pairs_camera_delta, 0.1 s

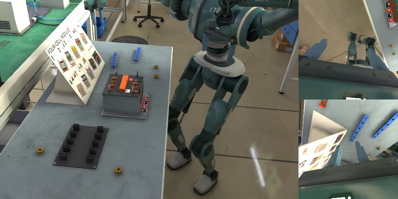R -279 -423 1640, 9 90 42, 77 -34 54, 38. L 258 -177 1147, -4 82 57, -65 -45 61, 110. Base. Camera 824, 4 -82 -57

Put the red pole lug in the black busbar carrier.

R: position x=-49 y=-14 z=+23 rotation rx=-2.3 ry=+16.3 rz=+10.5 | base forward=+0 left=+0 turn_left=+0.0
